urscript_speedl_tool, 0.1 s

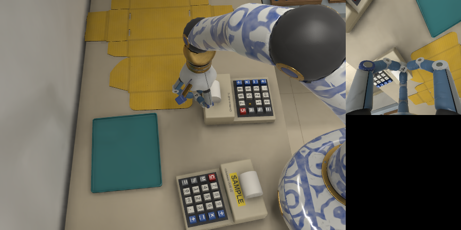R 30 838 509, -2 100 0, -51 -1 86, 17, tips 0 -16 132, 15 8 132, -14 8 133. Base. Camera 974, -4 88 48, 100 4 0

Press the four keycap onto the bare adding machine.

speedl(in_tool([-0.271, -0.074, 0.045, 0.01, 0.00, 0.64]), a=5)
rq_move(251)
set_thumb([0.000, 0.000, 0.000])
set_index([0.000, 0.000, 0.000])
set_middle([0.000, 0.000, 0.000])
set_base([0.000, 0.000, 0.00])
